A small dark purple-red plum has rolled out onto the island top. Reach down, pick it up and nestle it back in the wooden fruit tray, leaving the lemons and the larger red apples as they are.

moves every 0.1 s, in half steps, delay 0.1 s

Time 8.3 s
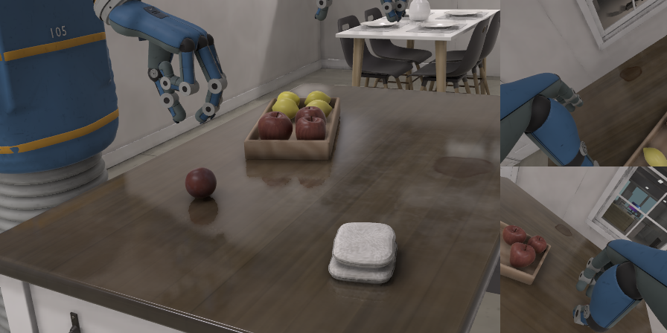C520 R468569535510599495592489463033t526545698i542604700m511604700r482564605e376415572 L558539627500600500414500550154t527517696i537333698m507332700r478331694e476442737

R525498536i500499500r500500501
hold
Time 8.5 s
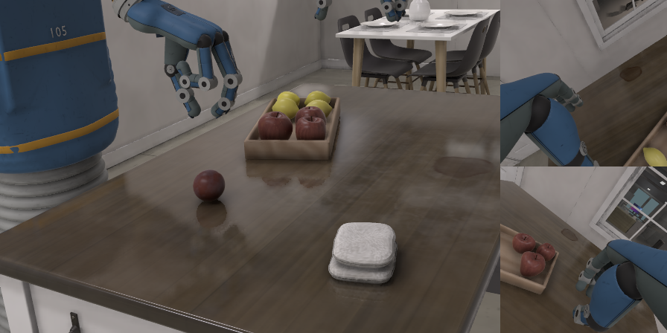C520 R473569541510599495592489463032t527546698i542604700m511603699r482564606e378415577 L558539627500600500414500550154t527517696i537333698m507332700r478331694e476442737

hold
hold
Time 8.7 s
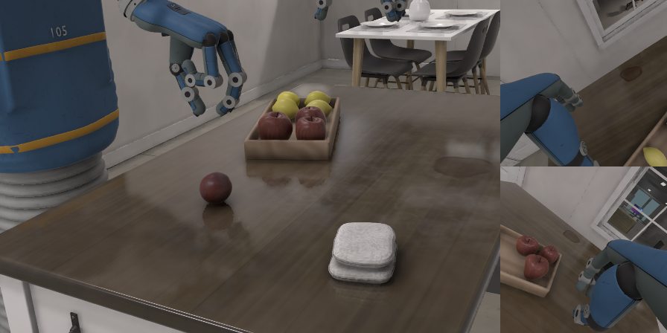C520 R473569541510599495592488464032t527546698i542603700m511603699r482564606e379415576 L558539627500600500414500550154t527517696i537333698m507332700r478331694e476442737

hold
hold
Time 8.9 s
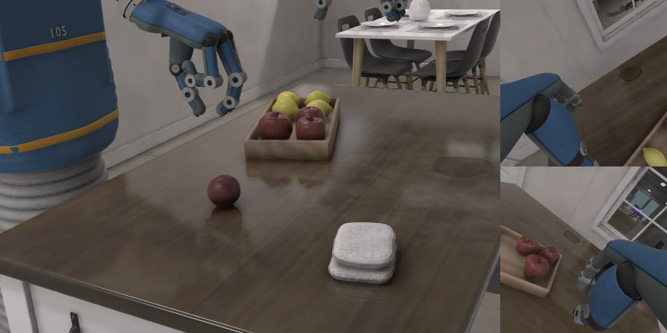C520 R473569541511599495592488464032t527546698i542603700m511603699r482564606e378415576 L558539627500600500414500550154t527517696i537333698m507332700r478331694e476442737

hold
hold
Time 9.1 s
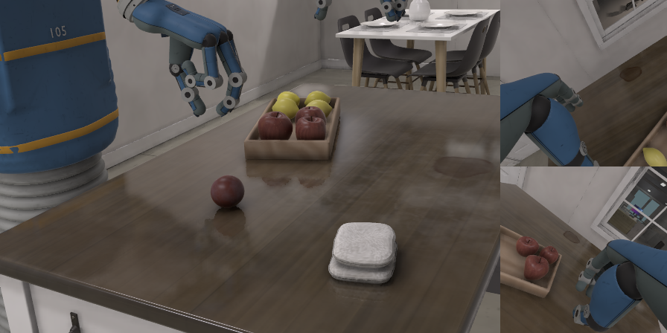C520 R473569542511599495593488464032t527546698i542603700m511603699r482564606e378415576 L558539627500600500414500550154t527517696i537333698m507332700r478331694e476442737

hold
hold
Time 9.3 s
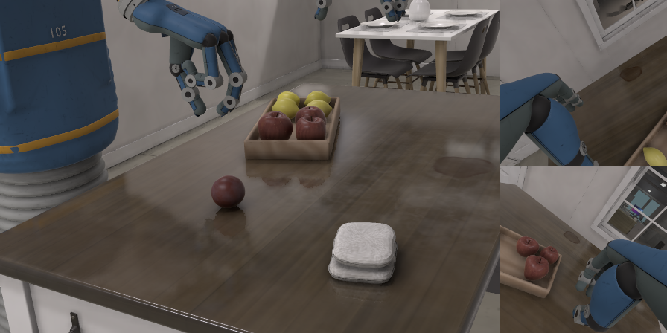C520 R473569542511599495593488464032t527546698i542603700m511603699r482564606e378415576 L558539627500600500414500550154t527517696i537333698m507332700r478331694e476442737

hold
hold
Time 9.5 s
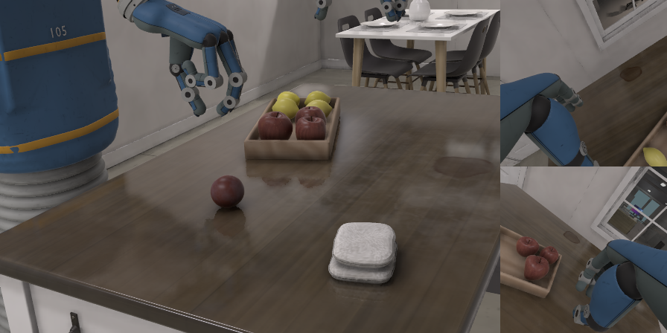C520 R473569541511599495592488464032t527546698i542603700m511603699r482564606e378415576 L558539627500600500414500550154t527517696i537333698m507332700r478331694e476442737

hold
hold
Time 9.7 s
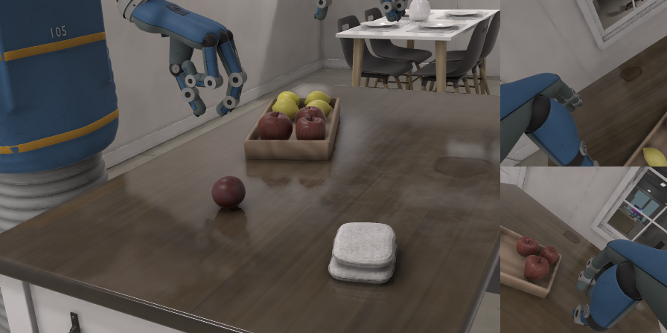C520 R473569541511599495592488464032t527546698i542603700m511603699r482564606e378415576 L558539627500600500414500550154t527517696i537333698m507332700r478331694e476442737

R499500484t500493500i500508500m500508500
R500504467t500484500i500516500m500516500
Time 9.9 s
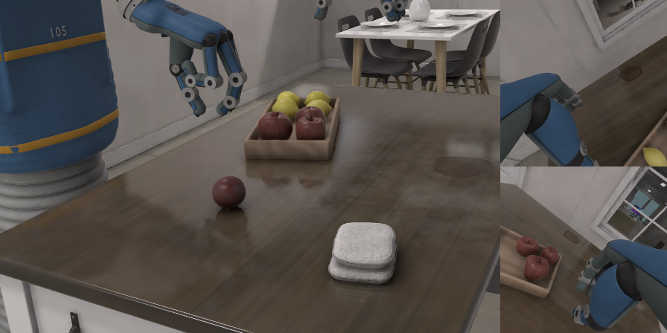C520 R473569541511599495592488464032t527546698i542603700m511604699r482564606e378416575 L558539627500600500414500550154t527517696i537333698m507332700r478331694e476442737

R504508443t500479500i500521500m500521500
R505512426t500484500i500515500m500515500
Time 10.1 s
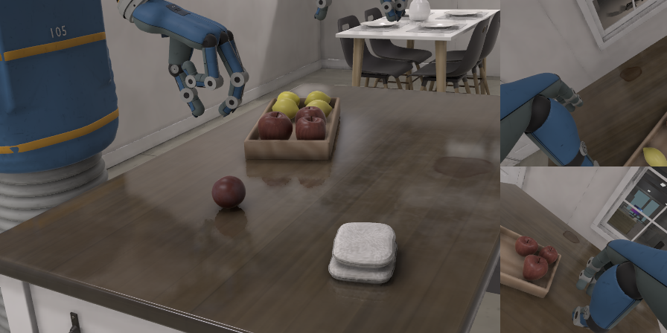C520 R474570539511599495592488464054t527535698i542615700m511615699r482564606e379416572 L558539627500600500414500550154t527517696i537333698m507332700r478331694e476442737

R507516410i500508500
R509518402
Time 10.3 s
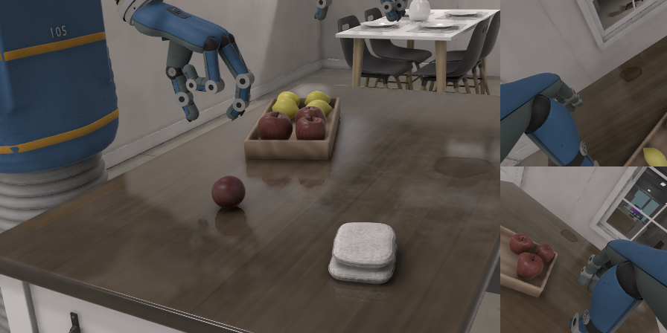C520 R475571532510599495593489464076t527524698i542626700m511626699r482564606e378418566 L558539627500600500414500550154t527517696i537333698m507332700r478331694e476442737

R510518396
R511518394
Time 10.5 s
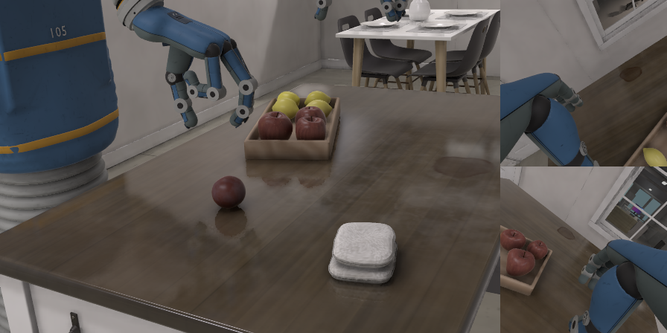C520 R475573526510599496593489464077t527523698i542626700m511626699r482564606e378421558 L558539627500600500414500550154t527517696i537333698m507332700r478331694e476442737

R510518392
R510518392
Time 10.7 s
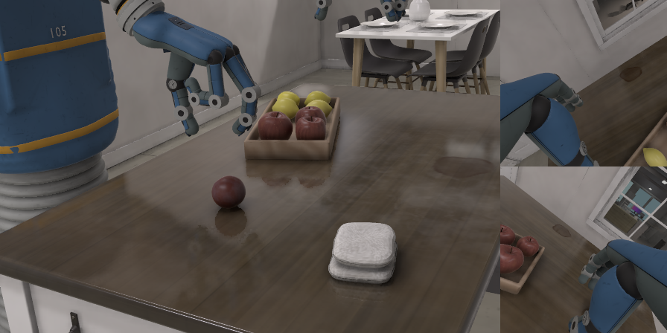C520 R477574518510599496593489464078t527523698i542626700m511626699r482564606e377424550 L558539627500600500414500550154t527517696i537333698m507332700r478331694e476442737

R509516398
R508514408
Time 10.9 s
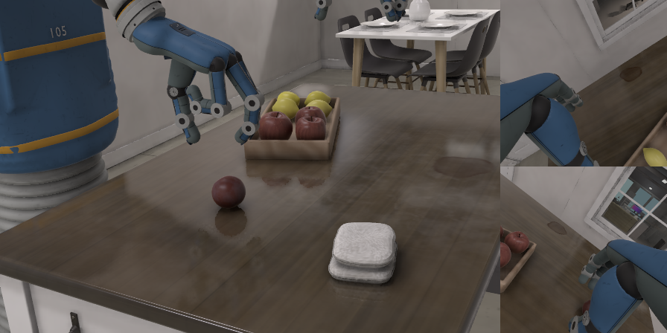C520 R478576510510599496593489464078t527523698i542626700m511626699r482564606e376427543 L558539627500600500414500550154t527517696i537333698m507332700r478331694e476442737

R506512423
R504508436
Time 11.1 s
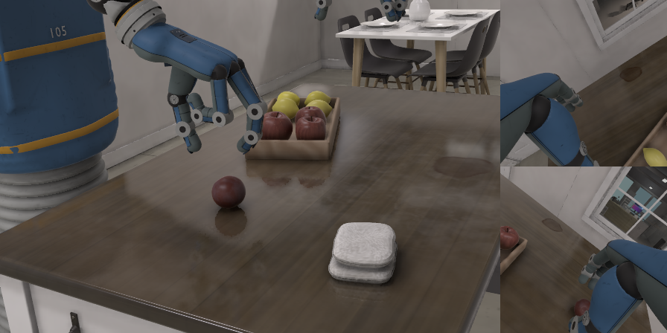C520 R478577502510599496593489464078t527523698i542626700m511626699r482564606e374430537 L558539627500600500414500550154t527517696i537333698m507332700r478331694e476442737

R503506453
R502502466
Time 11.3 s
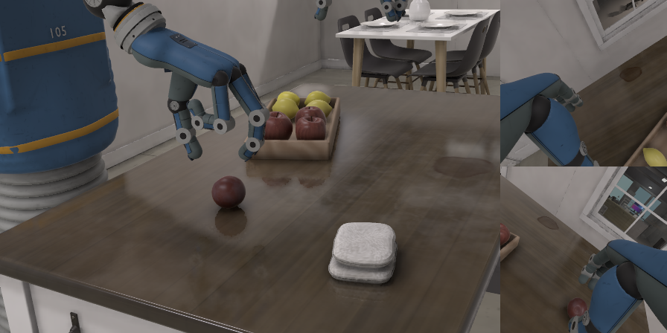C520 R479578498510599496593489464078t527523698i542626700m511626699r482564606e373432534 L558539627500600500414500550154t527517696i537333698m507332700r478331694e476442737

hold
hold
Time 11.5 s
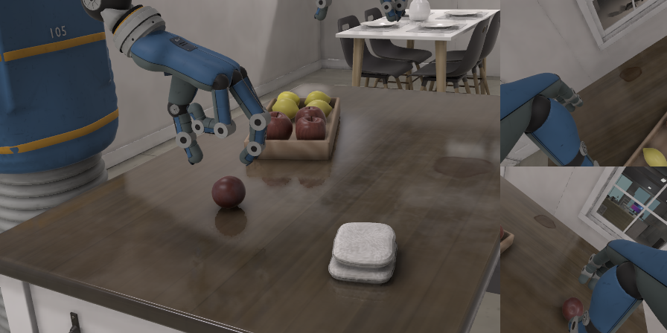C520 R479579495510599496593489464078t527523698i542626700m511626699r482564606e373433532 L558539627500600500414500550154t527517696i537333698m507332700r478331694e476442737

R498498497
hold
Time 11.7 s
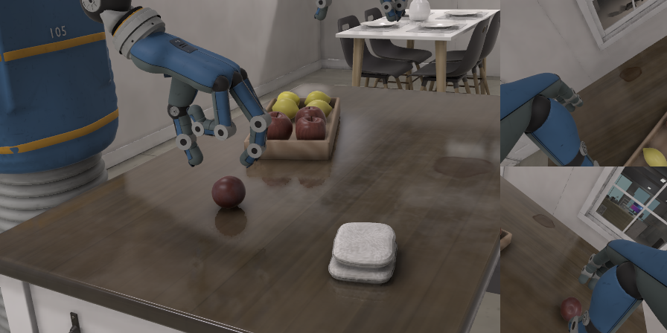C520 R479579494511599496593488464078t527523698i542626700m511626699r482564606e373433532 L558539627500600500414500550154t527517696i537333698m507332700r478331694e476442737

hold
hold
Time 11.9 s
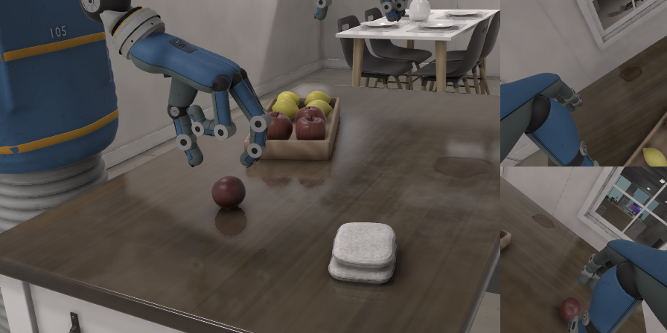C520 R479579494511599495592488464078t527523698i542626700m511626699r482564606e373434532 L558539627500600500414500550154t527517696i537333698m507332700r478331694e476442737

R497500502496494498500
R498504504489488498500
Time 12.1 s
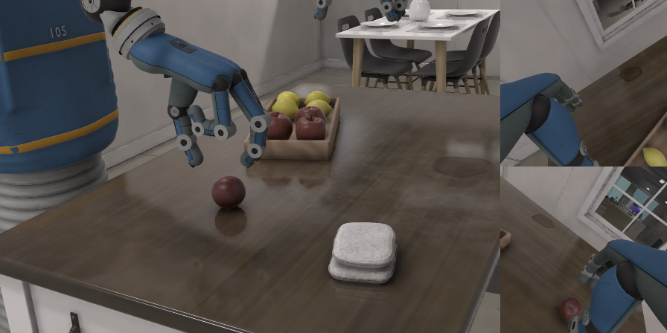C520 R479579494511599495593488464078t527523698i542626700m511626699r482564606e373434532 L558539627500600500414500550154t527517696i537333698m507332700r478331694e476442737

R496510505482482495500
R495516508475476494500
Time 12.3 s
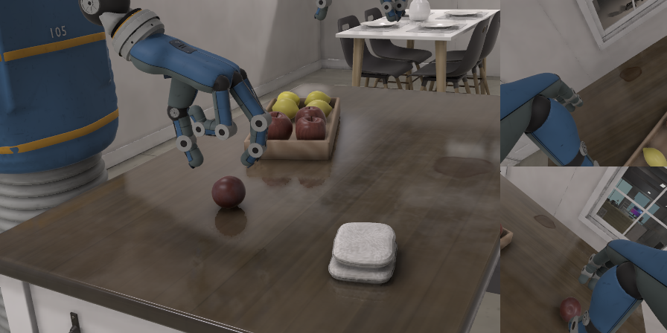C520 R480580494513599492594485469078t527523698i542626700m511626699r482564606e374434532 L558539627500600500414500550154t527517696i537333698m507332700r478331694e476442737

R495522508472472494500
R495524508468468494500
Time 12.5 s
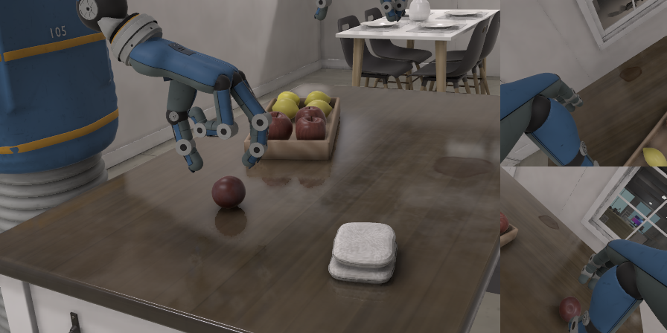C520 R480581494515598485595482477078t527523698i542626700m511626699r482564606e375434533 L558539627500600500414500550154t527517696i537333698m507332700r478331694e476442737

R495526508468466494500
R494528509465466494500
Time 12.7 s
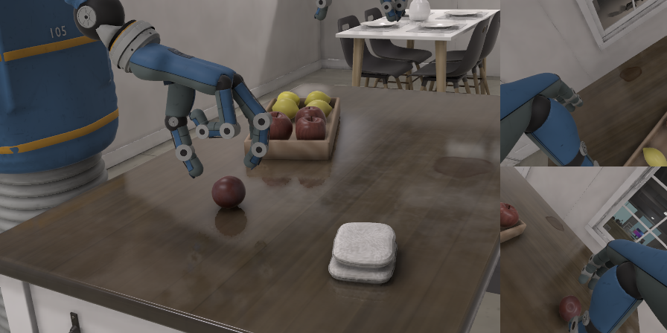C520 R480583494518596478597479487078t527523698i542626700m511626699r482564606e377436534 L558539627500600500414500550154t527517696i537333698m507332700r478331694e476442737

R493528507465466494500
R494528509465466494500
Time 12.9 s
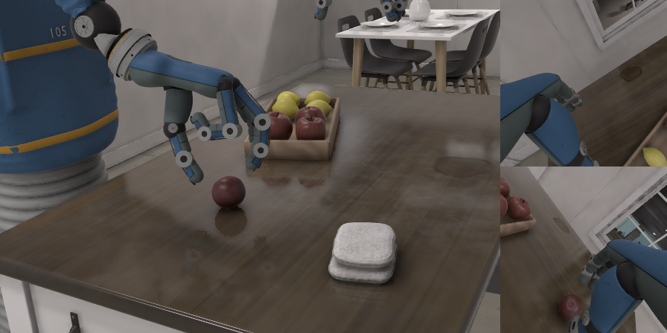C520 R480585495523593471597476498078t527523698i542626700m511626699r482564606e380437535 L558539627500600500414500550154t527517696i537333698m507332700r478331694e476442737

R494526506465466494500
R493528507466466495500
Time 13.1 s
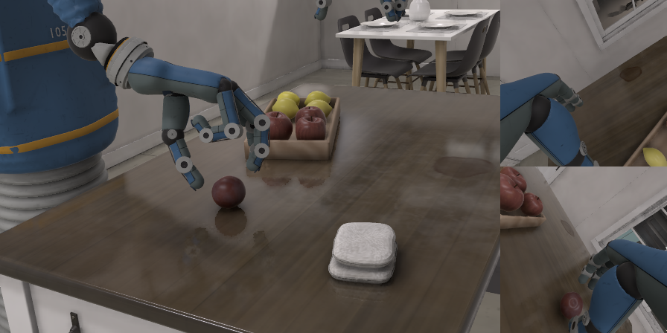C520 R480587495527589465596474509078t527523698i542626700m511626699r482564606e382439536 L558539627500600500414500550154t527517696i537333698m507332700r478331694e476442737

R494528506465466494500
R493530504466466495500
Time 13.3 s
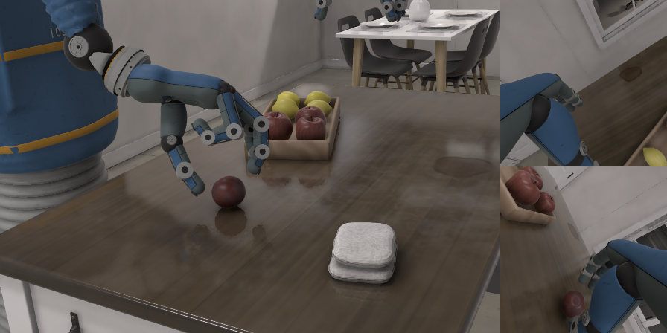C520 R480589495532585459594474521078t527523698i542626700m511626699r482564606e385442537 L558539627500600500414500550154t527517696i537333698m507332700r478331694e476442737

R494528506468468494500
R493526504471470495500
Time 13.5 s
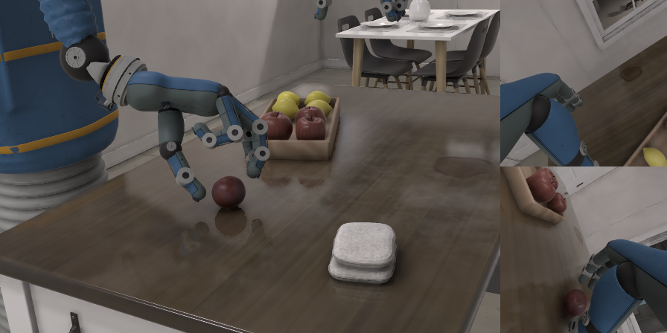C520 R480591495537581455592475531078t527523698i542626700m511626699r482564606e387445538 L558539627500600500414500550154t527517696i537333698m507332700r478331694e476442737

R493522504476474496500
R494516502481480496500
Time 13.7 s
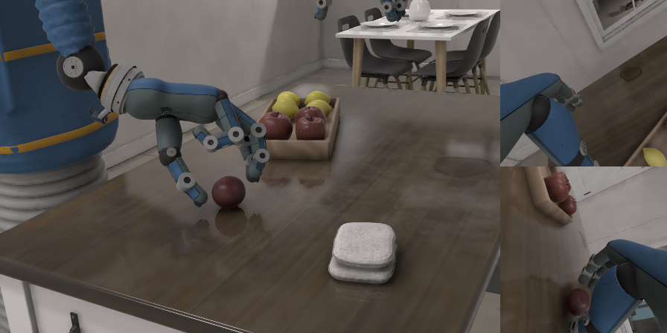C520 R480593495542577452589477540078t527523698i542626700m511626699r482564606e389447538 L558539627500600500414500550154t527517696i537333698m507332700r478331694e476442737

R496512500485484498500
R497506499489490498500
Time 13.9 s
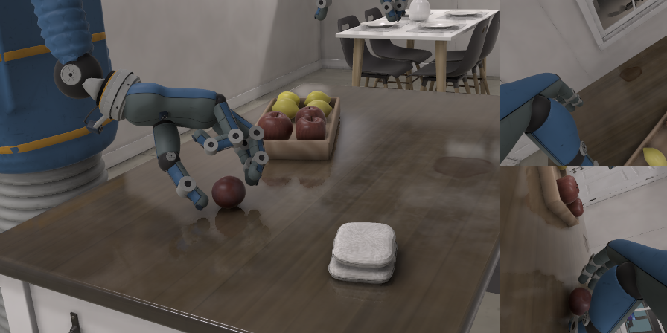C520 R480594495545574451586478546078t527523698i542626700m511626699r482564606e390449537 L558539627500600500414500550154t527517696i537333698m507332700r478331694e476442737

hold
hold
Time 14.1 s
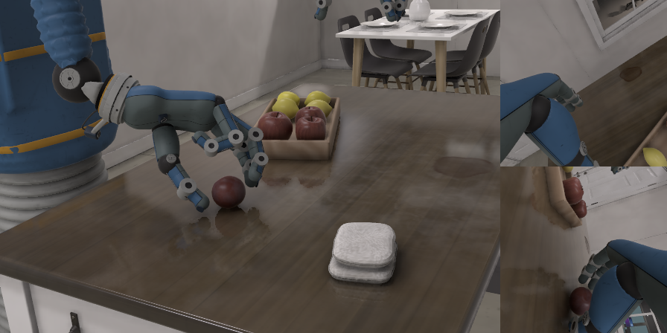C520 R480595495547573450585479548078t527523698i542626700m511626699r482564606e391450538 L558539627500600500414500550154t527517696i537333698m507332700r478331694e476442737

R497498499
hold
hold
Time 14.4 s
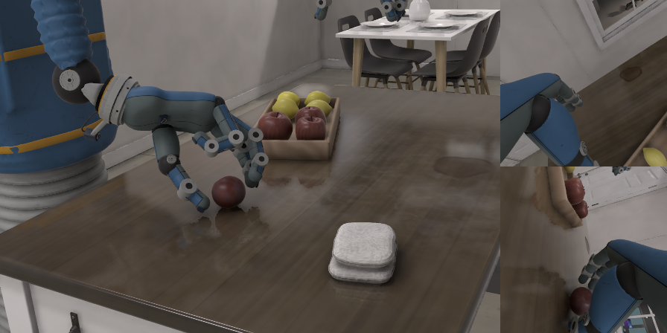C520 R480595495547573450585479548078t527523698i542626700m511626699r482564606e391450538 L558539627500600500414500550154t527517696i537333698m507332700r478331694e476442737

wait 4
Rt500509500i500492500m500492500
Rt500513500i500488500m500488500
Rt500512500i500488500m500488500
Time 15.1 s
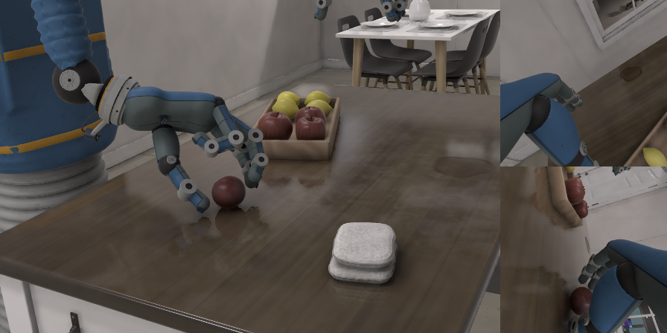C520 R480595495547573450585479548063t527530698i542619700m511619699r482564606e391450538 L558539627500600500414500550154t527517696i537333698m507332700r478331694e476442737

Rt500510500i500488500m500488500
Rt500496500i500488500m500488500
